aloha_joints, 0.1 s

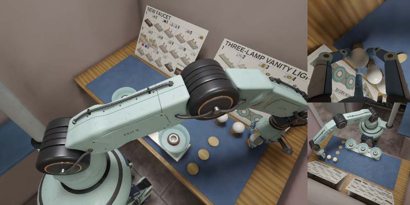R joints 37 58 58 5 59 -154, 512 -396 70, 0 1 -100, -41 91 1, 43, tips 0 -29 146, 26 15 146, -26 15 146. Torso joints 291. Base. Camera 41 -279 743, 39 42 -82, 69 -72 -4
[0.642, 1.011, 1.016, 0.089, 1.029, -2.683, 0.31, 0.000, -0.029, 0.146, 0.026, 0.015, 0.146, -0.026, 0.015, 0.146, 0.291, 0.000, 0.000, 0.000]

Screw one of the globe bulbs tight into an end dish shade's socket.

[0.642, 1.011, 1.016, 0.089, 1.029, -2.683, 0.20, 0.000, -0.023, 0.144, 0.019, 0.011, 0.143, -0.018, 0.010, 0.144, 0.291, 0.000, 0.000, 0.000]
